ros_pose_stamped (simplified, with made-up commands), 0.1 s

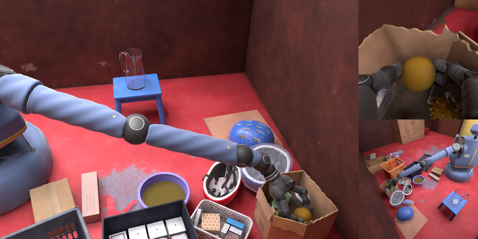R 562 -1354 157, -4 -79 -61, -97 17 -15, 61, tips 0 -43 177, 15 38 177, -15 44 178. Camera -391 -1457 1293, 63 47 -62, 59 -80 -1
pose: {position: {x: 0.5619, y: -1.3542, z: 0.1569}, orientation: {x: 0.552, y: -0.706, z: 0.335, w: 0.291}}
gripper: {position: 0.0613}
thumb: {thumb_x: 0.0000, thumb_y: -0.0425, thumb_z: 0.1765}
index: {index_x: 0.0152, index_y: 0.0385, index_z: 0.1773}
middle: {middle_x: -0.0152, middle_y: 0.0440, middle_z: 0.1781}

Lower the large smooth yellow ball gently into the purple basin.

pose: {position: {x: 0.5617, y: -1.3542, z: 0.1569}, orientation: {x: 0.552, y: -0.706, z: 0.335, w: 0.291}}
gripper: {position: 0.0463}
thumb: {thumb_x: 0.0000, thumb_y: -0.0347, thumb_z: 0.1754}
index: {index_x: 0.0152, index_y: 0.0353, index_z: 0.1767}
middle: {middle_x: -0.0152, middle_y: 0.0333, middle_z: 0.1770}
